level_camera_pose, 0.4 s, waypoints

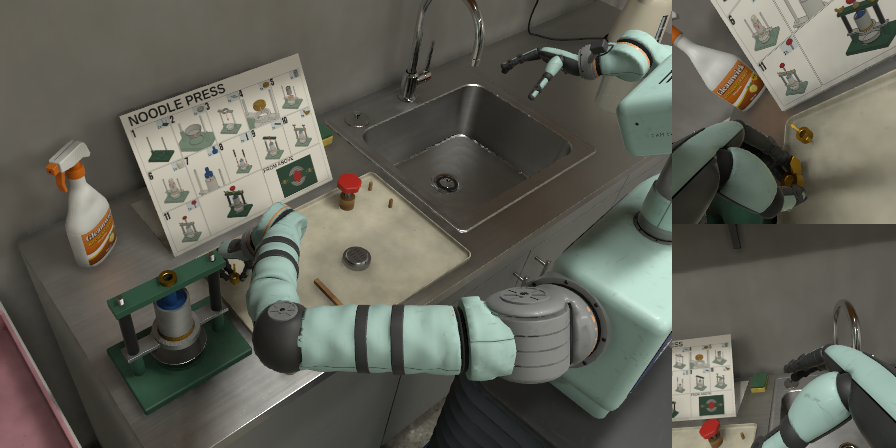R 409 652 1065, -76 60 -26, -35 -3 94, 81, tips 13 -10 103, 18 89 104, 3 90 105. L -121 953 791, 0 100 0, 95 0 -30, 14, tips 13 -26 104, 18 -51 105, 3 -54 105. Base. Camera 996, 6 71 70, 100 -8 0
R602663516424560474465497594081t500500500i500500500m500500500 L470738448500600500595500470014t500500500i500500500m500500500 B500500500

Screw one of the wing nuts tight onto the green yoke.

L469698440500600500583500444000t500491497i499505499m500503499
